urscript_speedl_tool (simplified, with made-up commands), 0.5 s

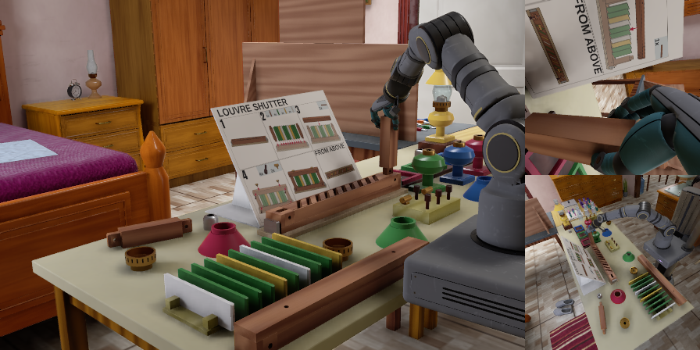R 331 291 1597, 38 83 40, -69 -3 72, 26, tips 10 22 104, 19 59 105, 5 60 104. Base. Camera 479, -1 25 97, 100 3 0

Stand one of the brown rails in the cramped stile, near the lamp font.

speedl(in_tool([0.024, -0.003, 0.037, 0.00, 0.00, 0.00]), a=5)
rq_move(223)
set_thumb([-0.001, 0.002, -0.002])
set_index([0.002, -0.003, -0.002])
set_middle([0.000, 0.000, 0.000])
set_base([0.000, 0.000, 0.000])
